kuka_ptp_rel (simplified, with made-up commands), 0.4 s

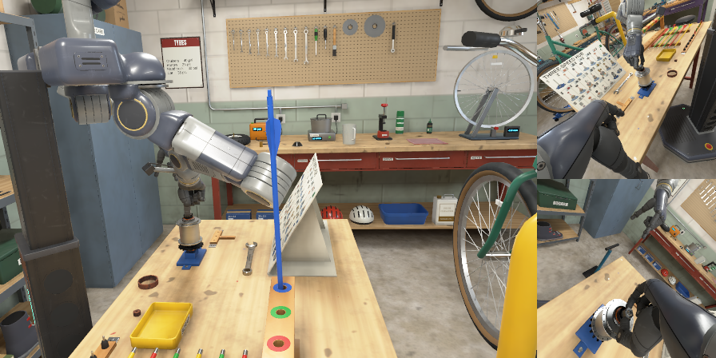R joints 49 60 -122 134 25 -61 39, 253 -14 1004, 0 0 -100, 50 87 0, 7, tips 17 31 107, 18 62 109, 6 45 63, -11 42 56, -22 42 51. L joints 81 99 -115 99 140 -64 -77, 326 290 1057, -25 -6 -97, -24 97 0, 71, tips 15 12 123, 15 -104 124, 6 -44 74, -10 -40 66, -21 -39 60. Torso joints 712. Base. Camera -221 -1005 1393, 60 76 -26, 78 -63 -3

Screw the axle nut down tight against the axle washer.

R: PTP_REL {A1 -9.45, A2 21.41, A3 0.95, A4 -8.12, A5 36.02, A6 25.50, A7 -33.51}
R: GRIP(16.6)
R: SET_thumb({thumb_x -0.5, thumb_y -3.7, thumb_z -0.2})
R: SET_index({index_x -1.2, index_y 8.4, index_z -1.0})
R: SET_middle({middle_x 0.0, middle_y -1.7, middle_z 7.8})
R: SET_ring({ring_x 0.2, ring_y -1.8, ring_z 6.0})
R: SET_little({little_x 0.4, little_y -2.1, little_z 3.6})
L: PTP_REL {A1 -0.01, A2 -0.01, A3 0.01, A4 -0.06, A5 0.01, A6 -0.04, A7 -0.03}
L: GRIP(71.0)
